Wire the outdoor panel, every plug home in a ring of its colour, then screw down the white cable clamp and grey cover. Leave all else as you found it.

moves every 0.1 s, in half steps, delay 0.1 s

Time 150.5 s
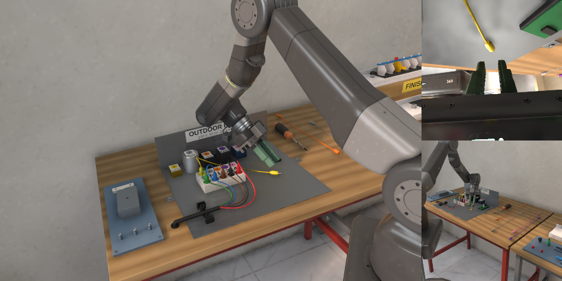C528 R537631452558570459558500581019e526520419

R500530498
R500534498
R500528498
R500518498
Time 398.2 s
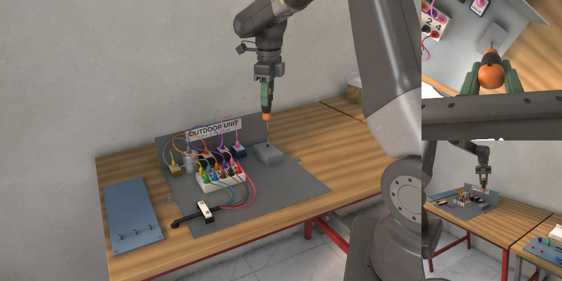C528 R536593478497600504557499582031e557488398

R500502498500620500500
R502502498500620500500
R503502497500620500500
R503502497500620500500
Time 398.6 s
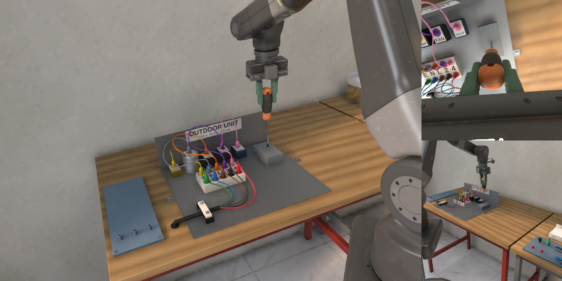C528 R536593478501600505600499509031e556488397

R501502496500620500500
R501502496500620500500
R501502496500620500500
R501502496498620500500
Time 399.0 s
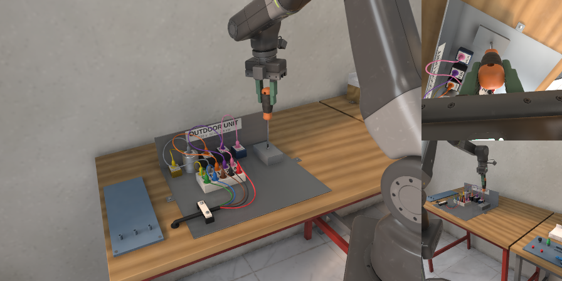C528 R536593478504600503571499430031e555489398

R501502496498620500500
R501502494500620500500
R501502494500620500500
R501502496500620502500
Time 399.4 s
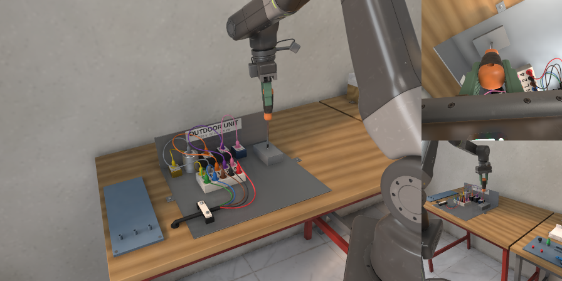C528 R536593478505600499492499400031e555490400

R501502496500612502500
R499502496500572500500
hold
hold
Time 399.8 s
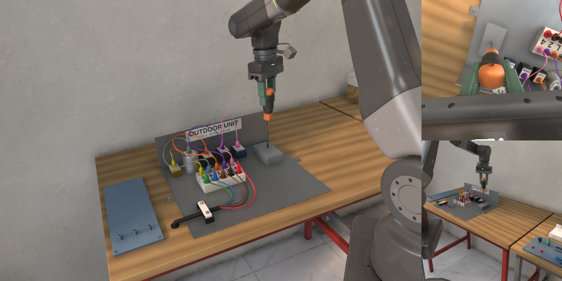C528 R536593478502600496429499429031e555490401

hold
R501494496500490502500
R501486496500472502500
R501484496500438500500
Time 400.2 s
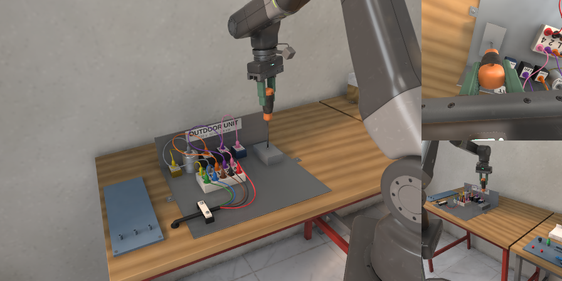C528 R536593478503600496428499430031e555490401

R500492498500406500500
R500498498500388500500
R502498498500384500500
R502496498500386500500
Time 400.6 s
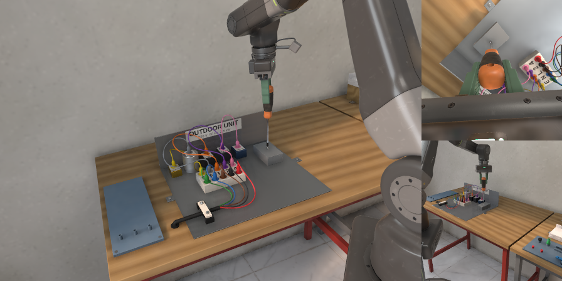C528 R536591478504600498482499402031e555489399

R500498498500386500500
R500498498500384500500
R500498498500384500500
R500498498500386500500
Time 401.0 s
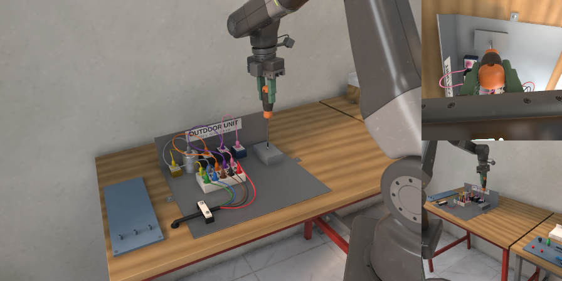C528 R536591478504600502562499422031e555489398

R500498498500386500500
R500498498502384500500
R500496498502384500500
R501496496500386498500
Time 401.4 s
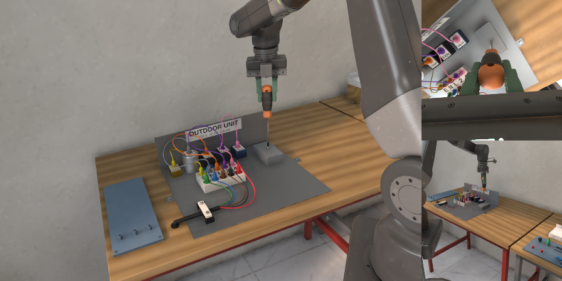C528 R536591478501600504600499495031e556488397

R498498498500386498500
R498498498500384500500
R500498498500384500500
R501498496500384500500
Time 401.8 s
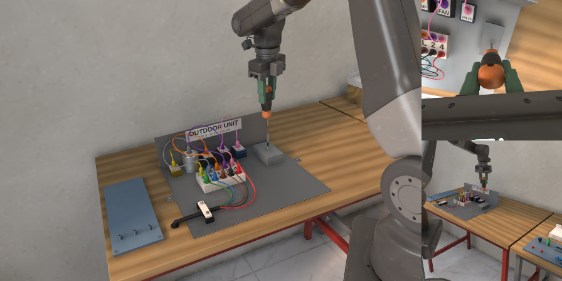C528 R536591478498600504569499572031e557488397

R501498496500384500500
R499498496500386500500
R501498496500386500500
R501498496500384500500
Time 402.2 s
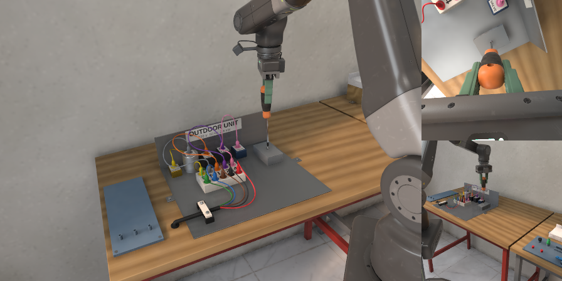C528 R536591478495600500491499600031e557488398

R500498498502392500500
R500506498502432500500
R501514496500474500500
hold
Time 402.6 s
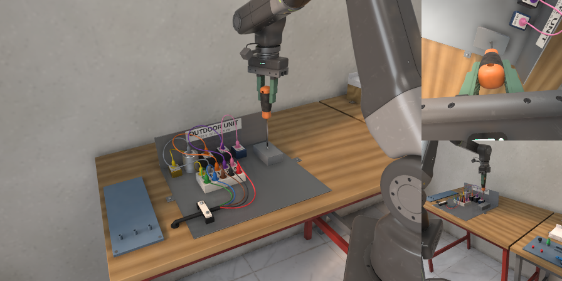C528 R536592478496600498428499570031e557489399

R500502498
hold
R500502498
R500502498500508500500
R500502498500550500500
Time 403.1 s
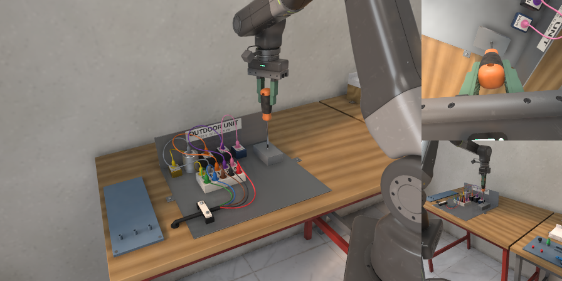C528 R536593478496600497427499568031e557489400

R500502498502594500500
R500502498502614500500
R500502498500618500500
R500502498500620500500
